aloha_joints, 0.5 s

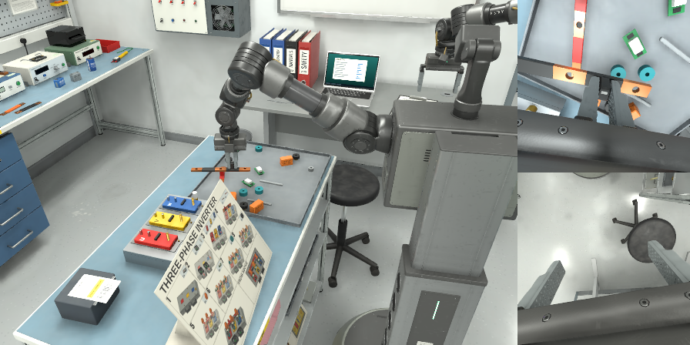R joints 154 -7 -134 95 -28 59 -160, 457 -3 348, 0 0 -100, 0 100 0, 110. L joints 17 128 -64 108 -40 23 -79, 177 698 125, 1 -1 -100, 17 -99 1, 14. Torso joints 716. Base. Camera -1039 315 928, 81 19 -55, 21 -98 -3
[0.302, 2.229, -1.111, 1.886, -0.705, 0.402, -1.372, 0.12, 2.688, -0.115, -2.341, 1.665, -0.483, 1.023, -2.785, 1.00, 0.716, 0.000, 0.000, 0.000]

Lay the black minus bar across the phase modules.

[0.510, 2.237, -1.467, 1.559, -0.726, 0.573, -0.994, 0.00, 2.688, -0.115, -2.341, 1.666, -0.483, 1.022, -2.785, 1.00, 0.716, 0.000, 0.000, 0.000]
